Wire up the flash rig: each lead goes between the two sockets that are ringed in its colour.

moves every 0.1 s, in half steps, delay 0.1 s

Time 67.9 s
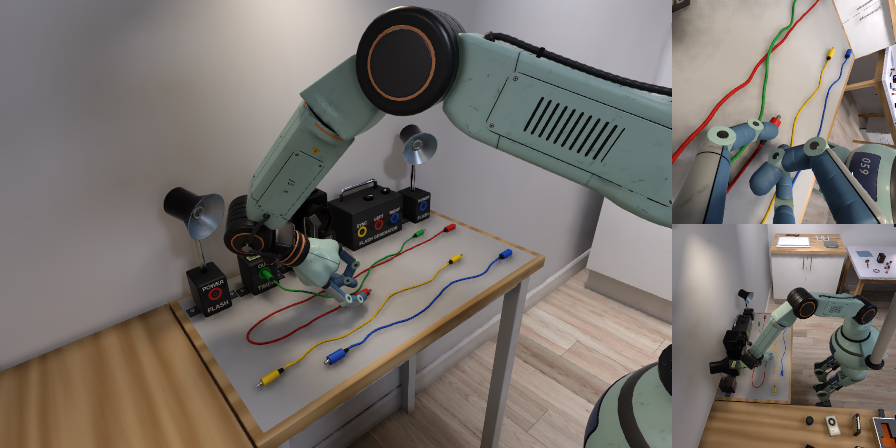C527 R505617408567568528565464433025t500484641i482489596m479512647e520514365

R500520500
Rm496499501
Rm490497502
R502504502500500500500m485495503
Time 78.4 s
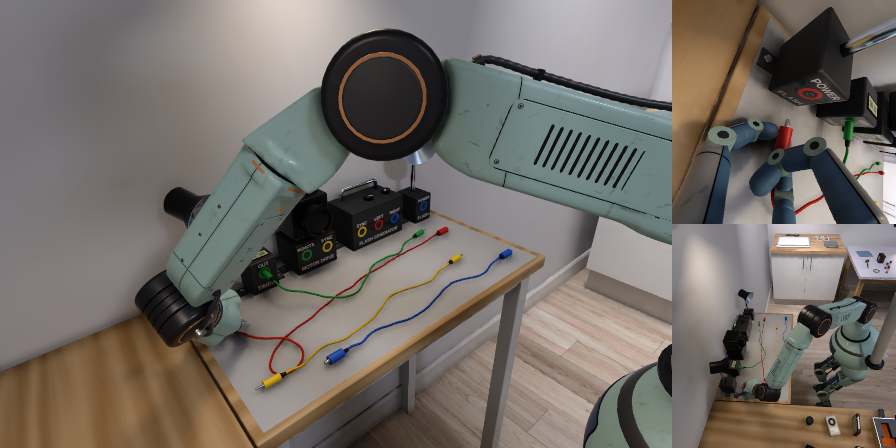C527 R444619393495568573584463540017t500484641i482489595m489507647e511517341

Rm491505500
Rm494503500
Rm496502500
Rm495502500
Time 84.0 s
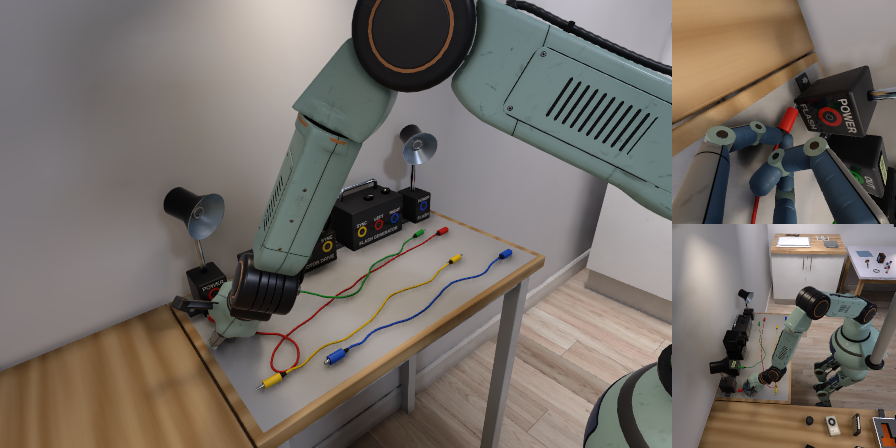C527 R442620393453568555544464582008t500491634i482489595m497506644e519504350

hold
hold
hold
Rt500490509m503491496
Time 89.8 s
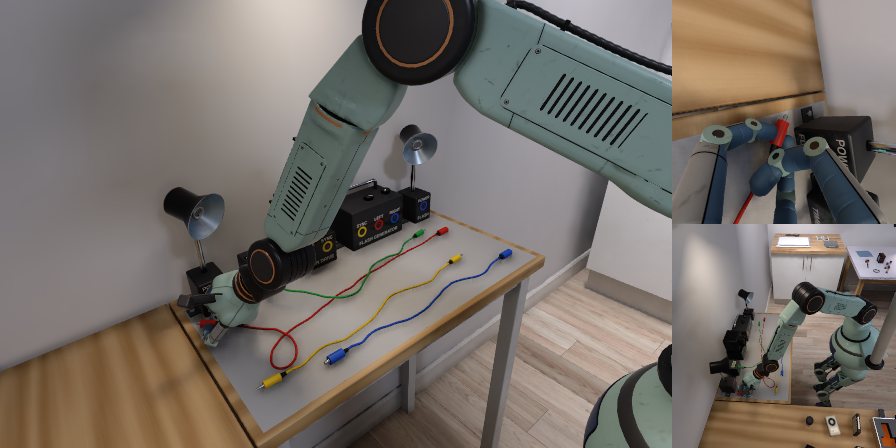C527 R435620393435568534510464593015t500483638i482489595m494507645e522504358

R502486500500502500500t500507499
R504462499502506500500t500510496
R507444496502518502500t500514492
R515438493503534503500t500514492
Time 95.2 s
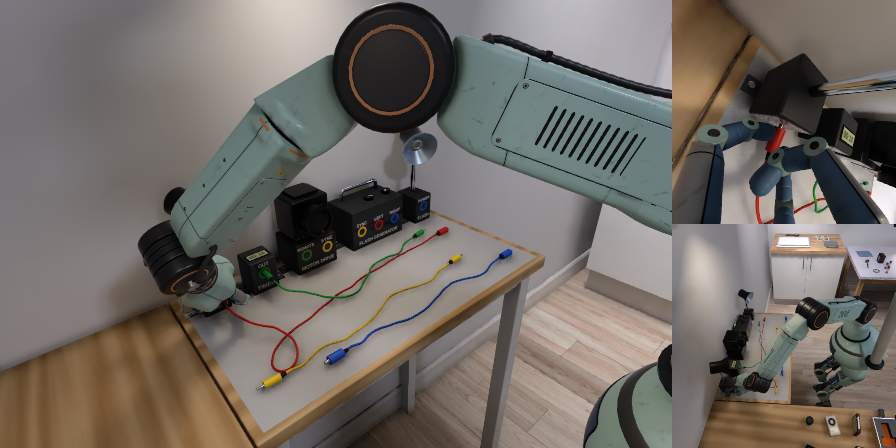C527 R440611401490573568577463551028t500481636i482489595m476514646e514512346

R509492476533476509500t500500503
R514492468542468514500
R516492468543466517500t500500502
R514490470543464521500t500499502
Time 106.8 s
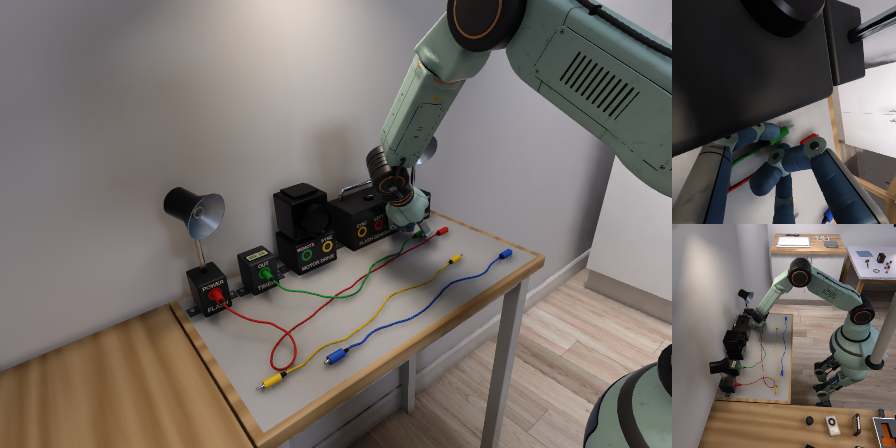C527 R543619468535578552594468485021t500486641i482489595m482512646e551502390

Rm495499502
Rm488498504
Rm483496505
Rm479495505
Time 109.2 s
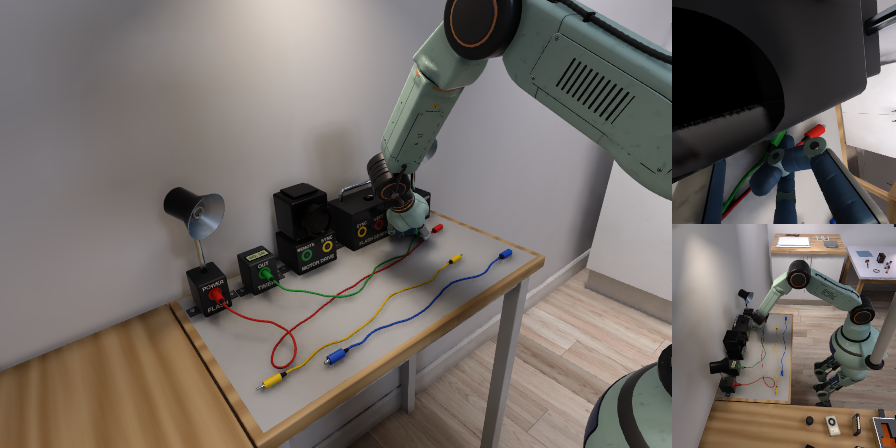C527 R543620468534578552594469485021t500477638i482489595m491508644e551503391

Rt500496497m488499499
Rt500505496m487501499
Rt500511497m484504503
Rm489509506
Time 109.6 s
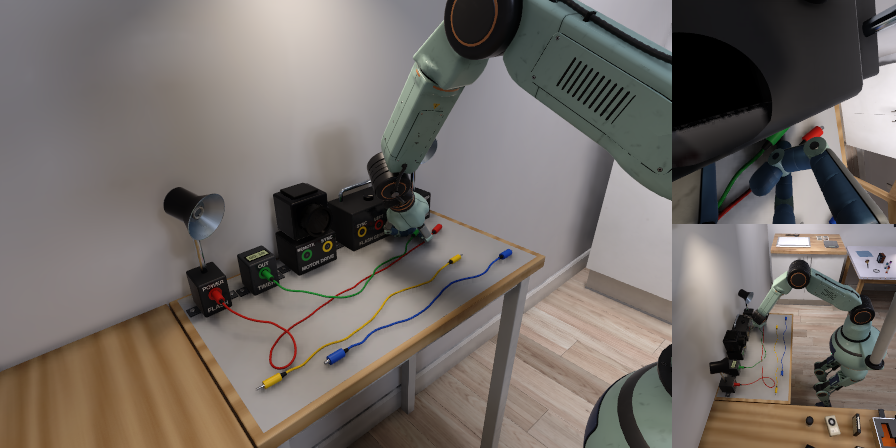C527 R543620468534578552594468485025t500475634i482489595m486508641e551503391

Rm489510506
Rm488511506
Rm485509506
Rm483506505
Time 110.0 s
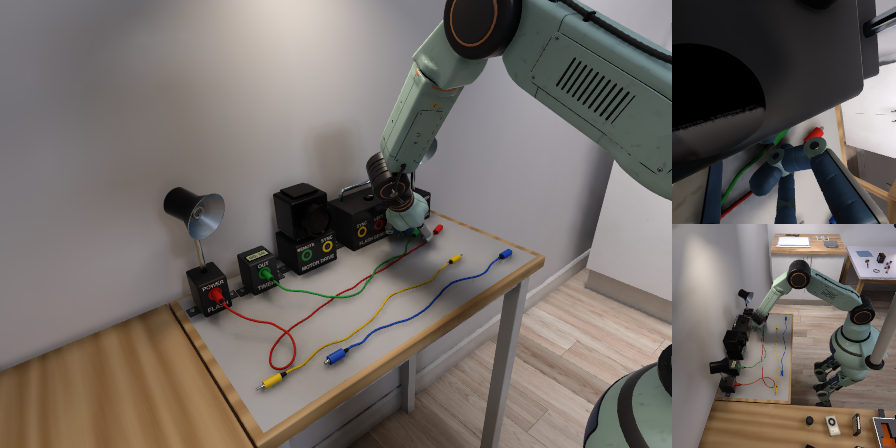C527 R543620468534578552594468485024t500482632i482489595m484515643e551503391

Rm481502505
Rm479498505
Rm477494504
hold
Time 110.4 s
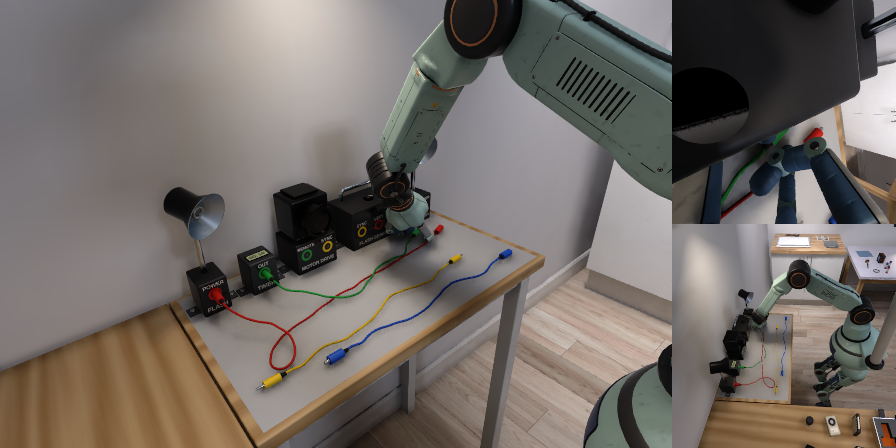C527 R543620468535578552594468485025t500482632i482489595m482515644e551503391

Rm478494504
Rm478493504
hold
R501498496
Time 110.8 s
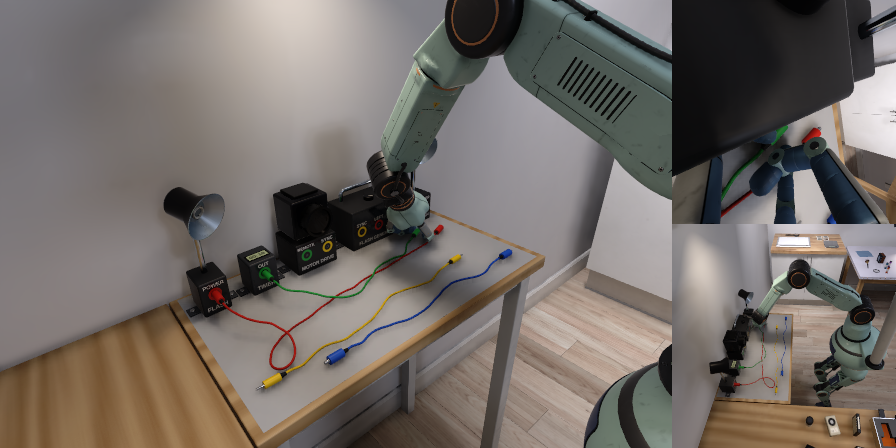C527 R543619469535578553594468485025t500482632i482489595m481514644e551502391

R504480489m479493504
R501460484500496502500m480496504
R494438481500488502500m487503504
R483442479502478500500m505507501
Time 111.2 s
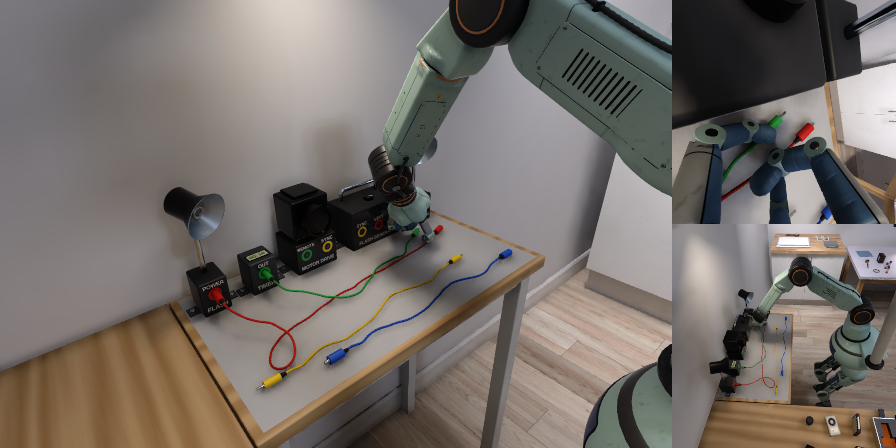C527 R543613466533578553594469488035t500482632i482489595m462507648e553495386

R474470473504468499500m514506499
R471504471502466500500m514503497
R479524478500476500500m509500498
R487526488500488500500
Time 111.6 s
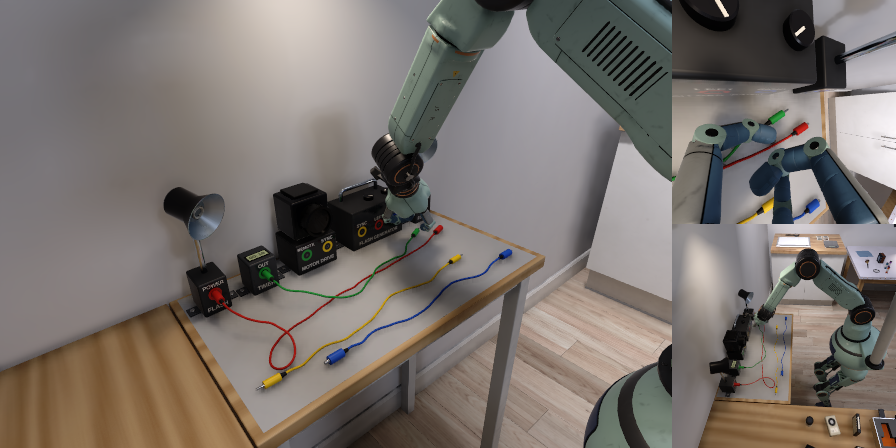C527 R538609461521577561594468508029t500482632i482489595m474514647e554490382

R495514495500494500500
hold
R500500500
hold
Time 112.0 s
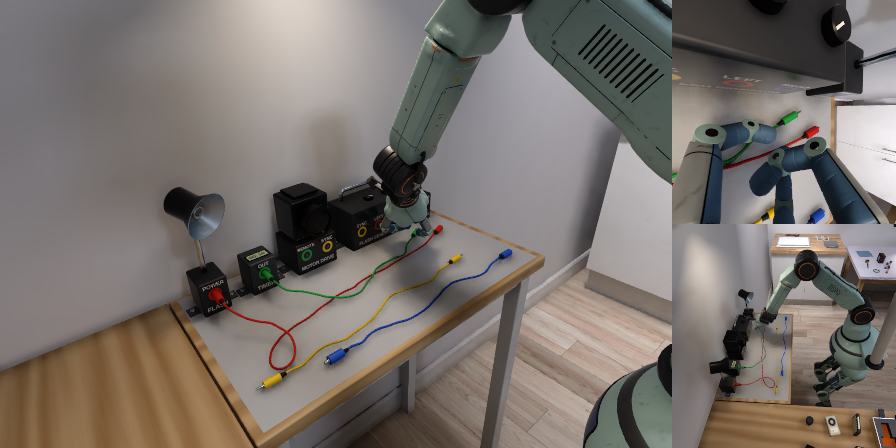C527 R537611460518577562594468512027t500482632i482489595m477513647e553491383

Rt500506506m504498500
hold
Rt500504505
Rt500500503
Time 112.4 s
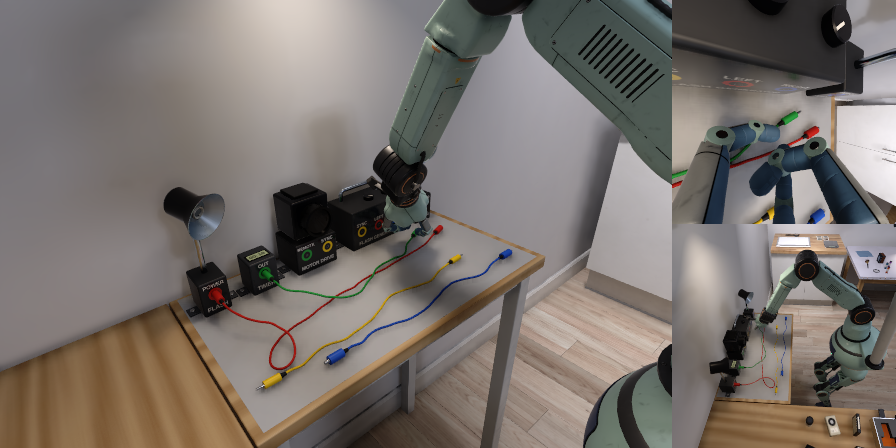C527 R536611460518577562594468512021t500487638i482489595m480511647e553491383

hold
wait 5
R510504520500502500500
R519508541
R522522546500502500500
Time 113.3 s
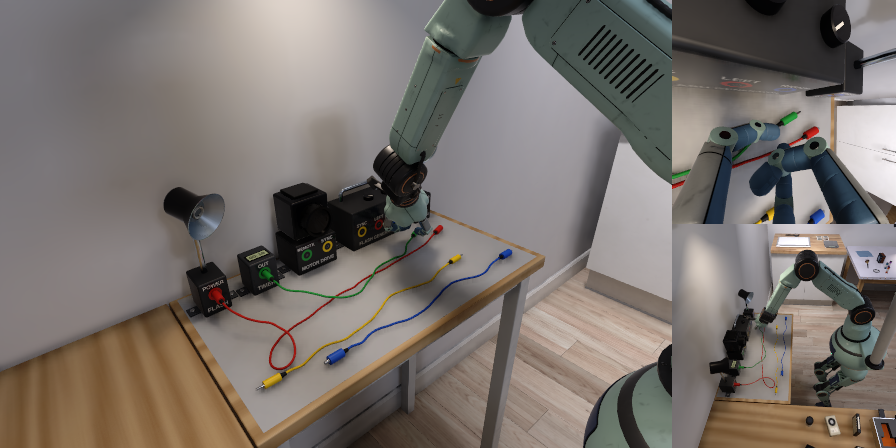C527 R538612463519577561594468511022t500486640i482489595m481511647e554492385

R518536537
R510540520
R502534508
R500520500
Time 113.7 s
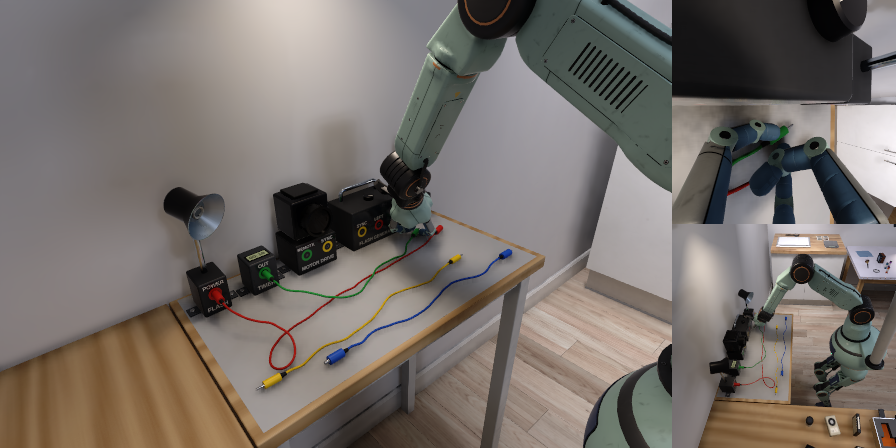C527 R541618469519577561594468510022t500486640i482489595m481511647e554498389

Rm493499502
Rm486497504
Rm479496505
Rm495489503
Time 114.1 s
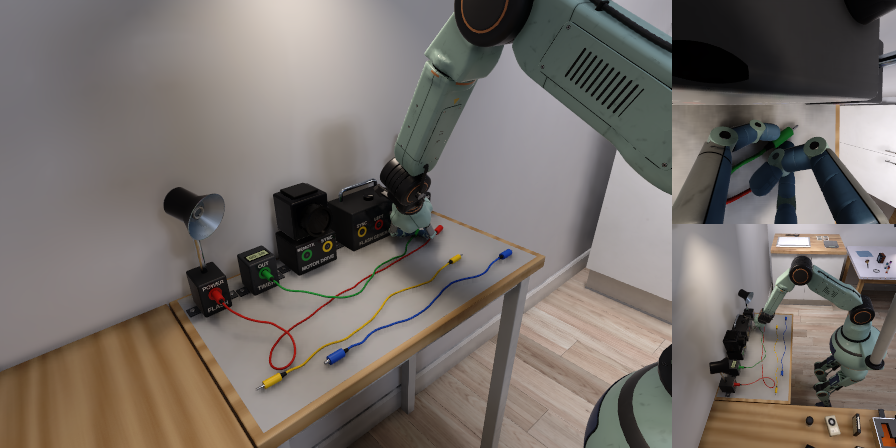C527 R541620469520576561594468510019t500486640i482489595m486512645e554499390

R498508502500502500500m509485496
R498508502
Rt500501499
Rt500503496m505489496
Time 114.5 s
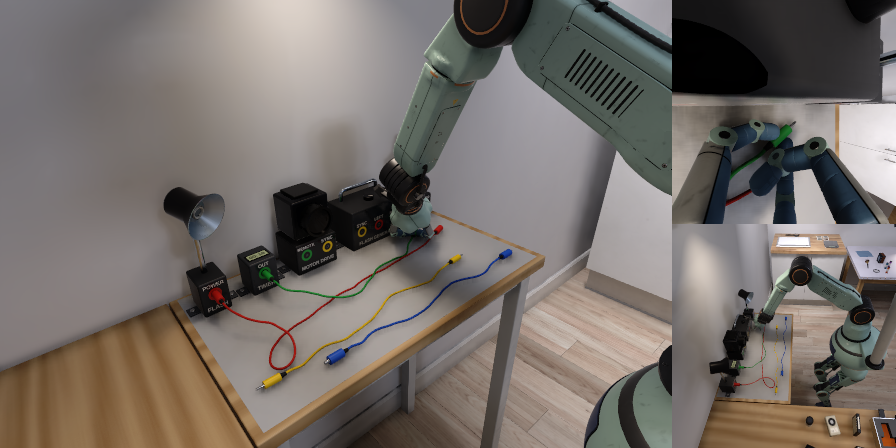C527 R541620469520576561594467509015t500485641i482489595m492507644e553500390

Rt500503496m505488496
Rt500504496m506488496
Rt500507495m505488496
Rt500510494m506488496
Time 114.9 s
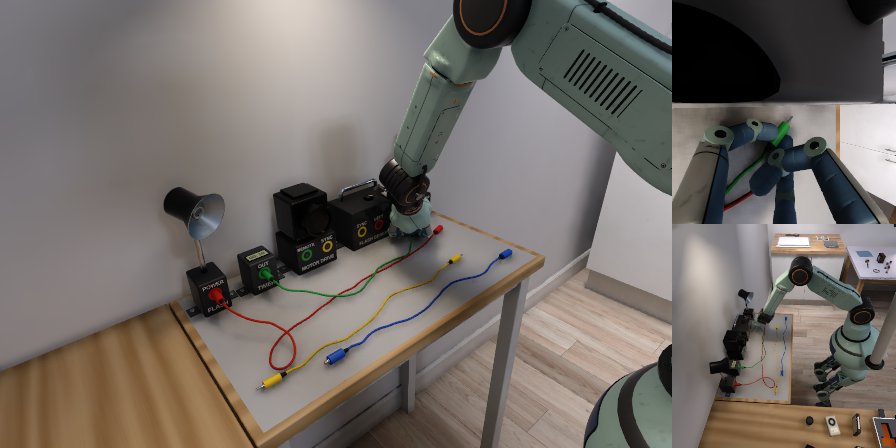C527 R541620470520576561594468509013t500483639i482489595m495505644e553500390

R500502498t500512493m506488495
hold
hold
hold
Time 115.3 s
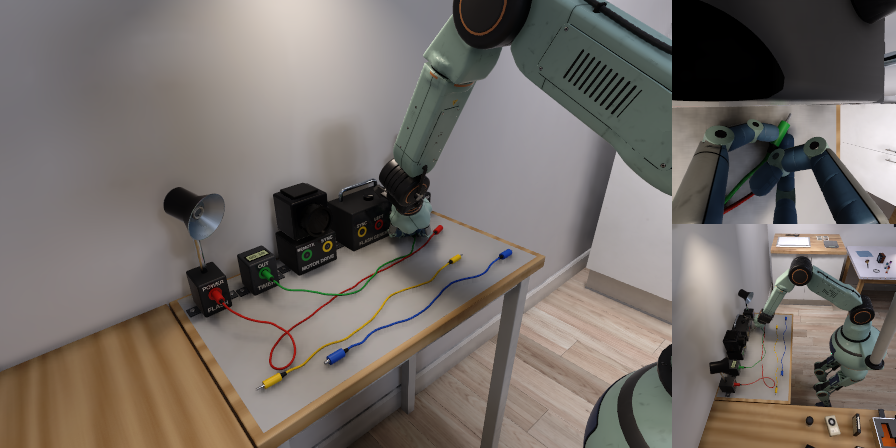C527 R541620469520576561594468509012t500485638i482489595m496506645e553500390

R503474497502498500500
R505444493502496498500
R509416486503492495500
R510406478507490492500
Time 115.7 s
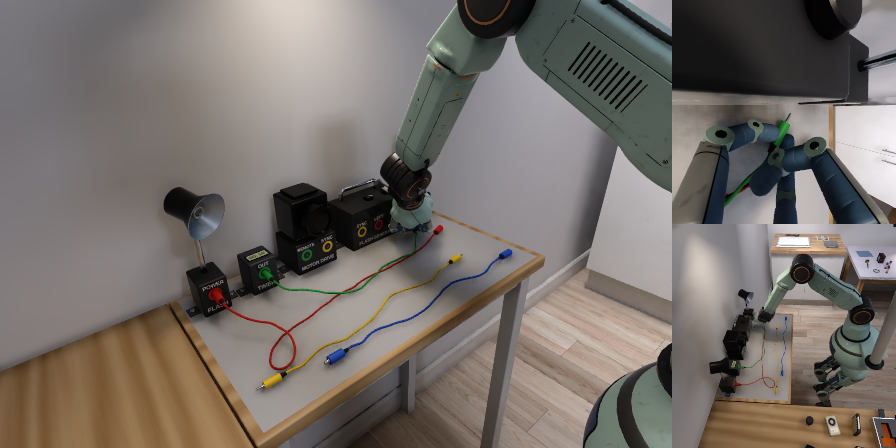C527 R542613468520576562594467511012t500485638i482489595m496506645e556492386

R496408462508488488500
R476420446507484486500
R457442432505480485500
R443462424505480485500
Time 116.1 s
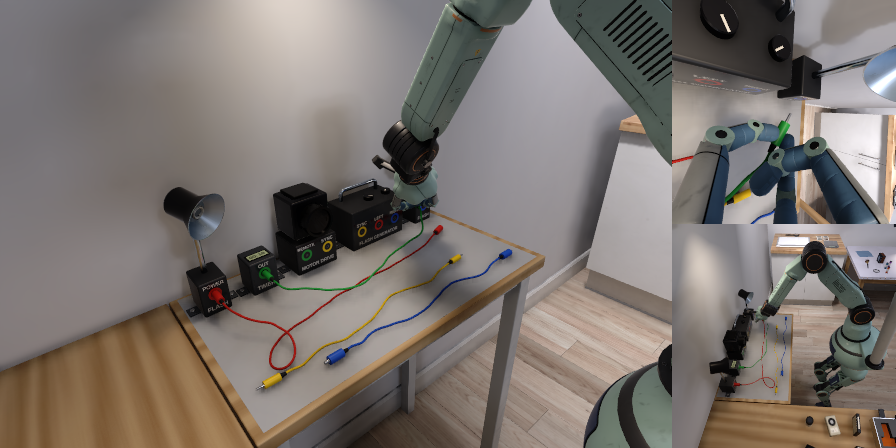C527 R539594459518570569589458519012t500485638i482489595m496506645e558479373

R434480422505480485500
R428492423505480485500
R423502426503480483500
R420510433503480483500
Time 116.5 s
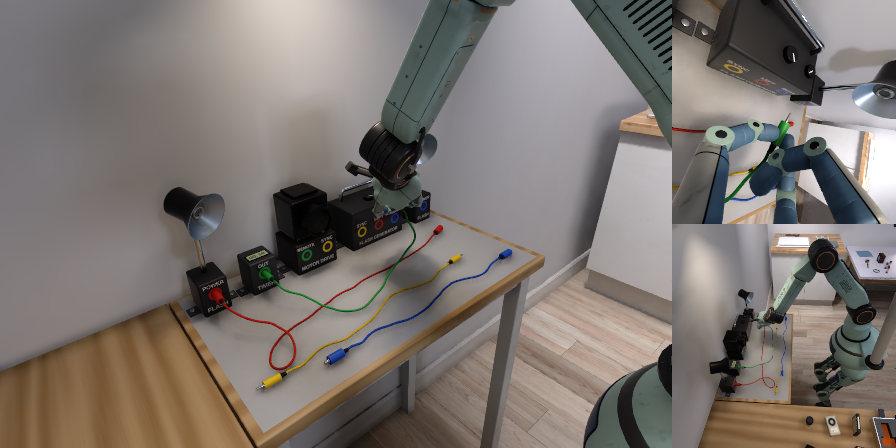C527 R524590442515566574579447530012t500485638i482489595m496506645e552477364

R415520438501480485500
R415526445501480485500
R413534449501480485500
R414540453501480485500
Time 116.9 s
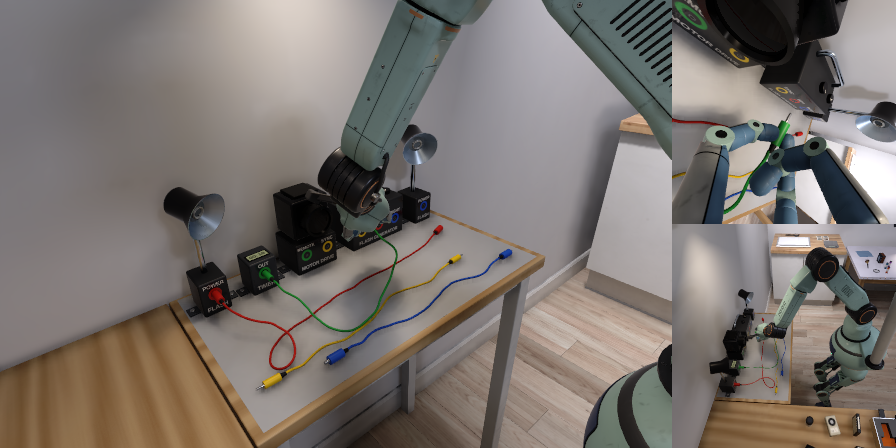C527 R506594429512563576567438541012t500485638i482489595m496506645e540483359

R418550460501480485500
R426556469503480485500
R448556487503482487500
R471552498504484489500
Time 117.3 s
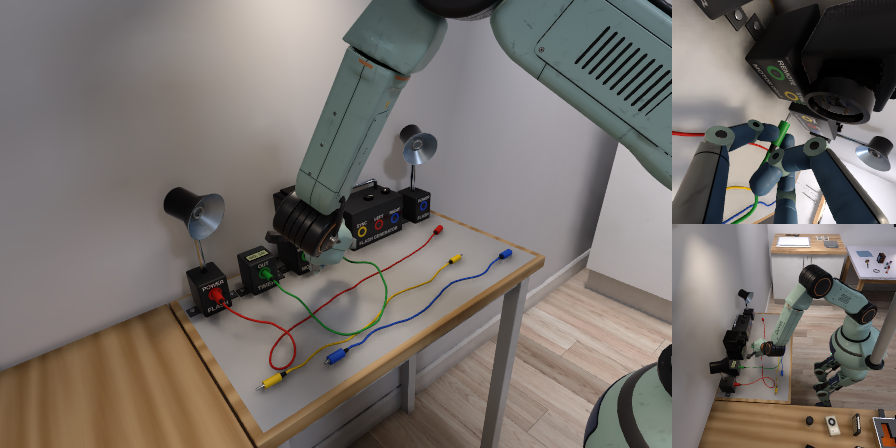C527 R491604422509561579555431548012t500485638i482489595m496506645e530492357

R491532504
R498510502502496500500
hold
hold
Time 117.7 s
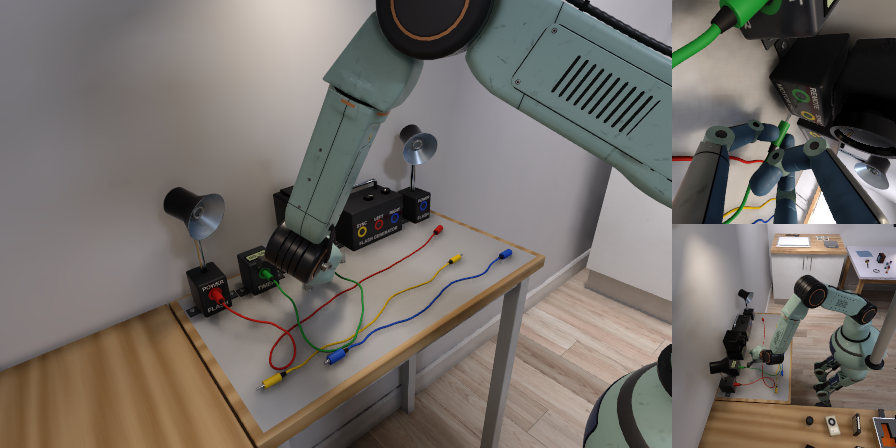C527 R487611422506559580548428550012t500485638i482489595m496506645e525499358

R491500508497504505500
R485500515495508507500
R483500518495508507500
R485498517495506507500
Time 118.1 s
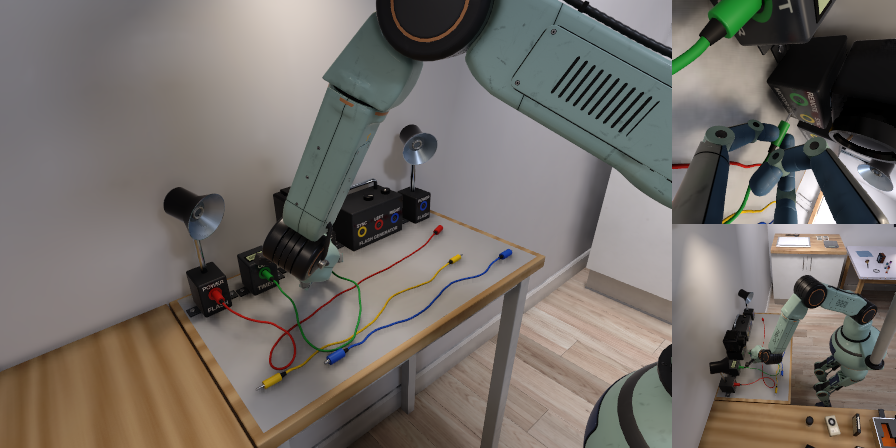C527 R485611424507561579552430549012t500485638i482489595m496506645e525500359

R488498513
R493500508
R493500508
R493500508
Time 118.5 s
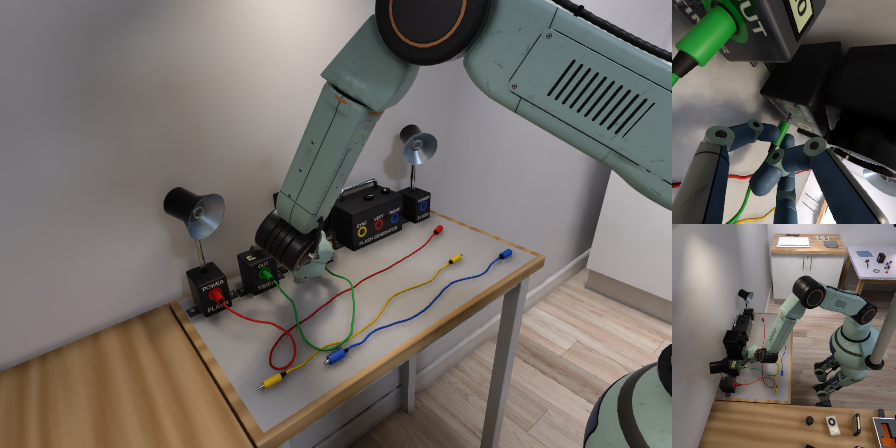C527 R483611427507562578555432550012t500485638i482489595m496506645e525501360

R495500507
R495500507
hold
hold
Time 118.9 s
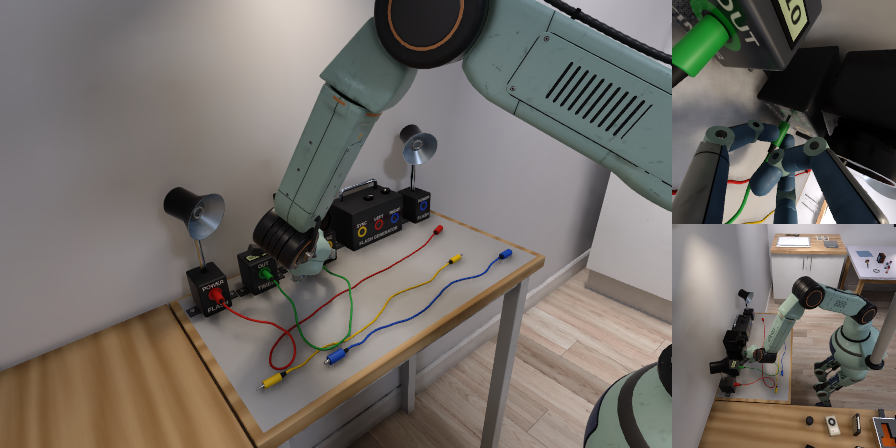C527 R482611428507562578554432550012t500485638i482489595m496506645e525501361

hold
R495500507
R494500509502500502500
R494500511
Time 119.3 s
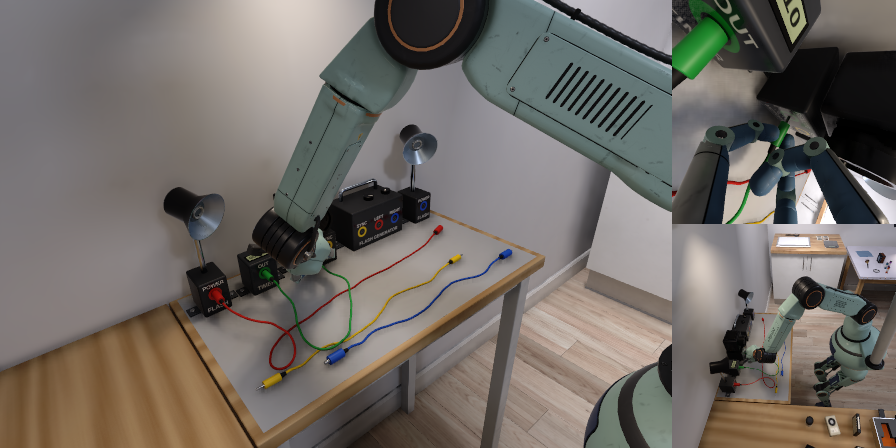C527 R481610428507562578555432549012t500485638i482489595m496507645e525502361

R494502509
R495500507t500502502
Rt500505500
Rt500508497
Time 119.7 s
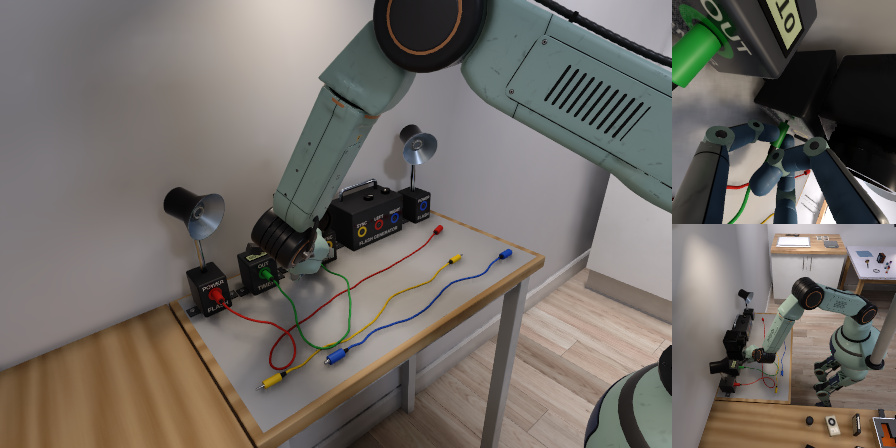C527 R481610429506562578555432549013t500485638i482489595m495506645e525502361

Rt500513493m508488494
Rt500500497m496501499
Rt500493498m491504499
Rt500487499m490503499
